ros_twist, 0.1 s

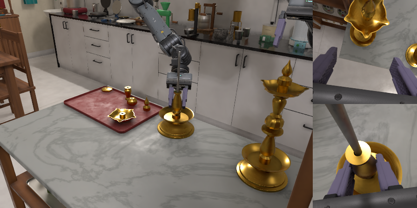R 484 37 105, 62 39 -67, 54 -84 0, 39. L 414 370 368, 41 4 -91, 8 -100 -1, 94. Base. Camera 1177 525 524, -68 -58 -44, -65 76 1

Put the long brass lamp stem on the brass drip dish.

right_twist: {linear: {x: -0.002, y: 0.005, z: -0.014}, angular: {x: 0.00, y: 0.00, z: 0.00}}
right_gripper: {position: 0.051}
left_twist: {linear: {x: 0.000, y: 0.000, z: 0.000}, angular: {x: 0.00, y: 0.00, z: 0.00}}
left_gripper: {position: 0.094}
cmd_vel: {linear: {x: 0.000, y: 0.000}, angular: {z: 0.00}}
